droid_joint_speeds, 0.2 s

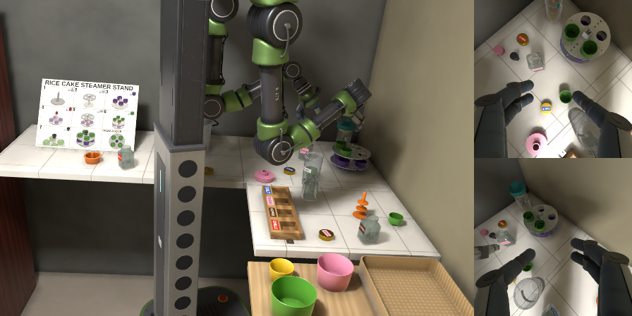R joints -6 2 121 53 -96 70, 535 -45 1173, 60 33 -73, 49 -87 1, 54, tips 0 -36 145, 12 36 147, -12 35 146. L joints -12 -8 129 21 -81 120, 482 132 1118, 36 17 -92, 39 -92 -2, 60, tips 0 39 145, 12 -38 147, -12 -38 146. Torso joints 817. Base. Camera -482 -1343 1708, 36 84 -41, 93 -37 8

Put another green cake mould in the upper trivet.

[0.49, -0.20, 0.57, 0.42, -0.40, 0.00, 0.56, 0.000, 0.000, 0.000, 0.000, 0.000, 0.000, 0.000, 0.000, 0.000, -0.28, 0.18, -0.55, -0.39, 0.29, 1.21, 0.52, 0.000, 0.000, 0.000, 0.000, 0.000, 0.000, 0.000, 0.000, 0.000, 0.000, 0.000, 0.000, 0.00]
